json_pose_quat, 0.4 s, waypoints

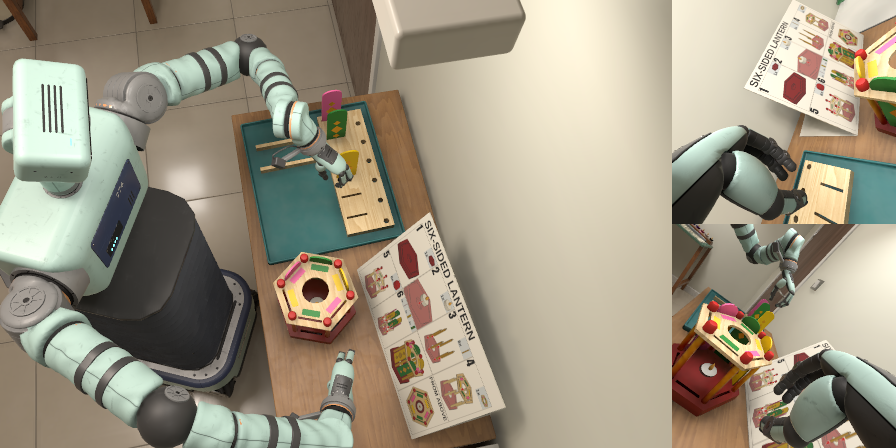R 584 -162 199, -3 32 -95, 7 94 32, 25, tips 13 21 104, 18 58 105, 3 59 105. L 470 242 229, -1 3 -100, -99 14 2, 20, tips 13 -23 105, 20 -56 105, 5 -56 105. Base. Camera 602 -368 1439, -7 38 -92, 97 23 2
{"right": {"position": [0.584, -0.162, 0.199], "rotation": [0.021, -0.032, -0.986, -0.163], "gripper": 0.025, "thumb": [0.013, 0.021, 0.104], "index": [0.018, 0.058, 0.105], "middle": [0.003, 0.059, 0.105]}, "left": {"position": [0.470, 0.242, 0.229], "rotation": [0.005, -0.654, 0.756, 0.015], "gripper": 0.020, "thumb": [0.013, -0.023, 0.105], "index": [0.020, -0.056, 0.105], "middle": [0.005, -0.056, 0.105]}, "base": [0.000, 0.000, 0.000]}

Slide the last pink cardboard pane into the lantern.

{"right": {"position": [0.584, -0.161, 0.200], "middle": [0.004, 0.059, 0.105]}, "left": {"position": [0.441, 0.348, 0.228], "rotation": [-0.002, -0.474, 0.880, 0.018], "thumb": [0.013, -0.024, 0.105], "index": [0.020, -0.055, 0.105]}}
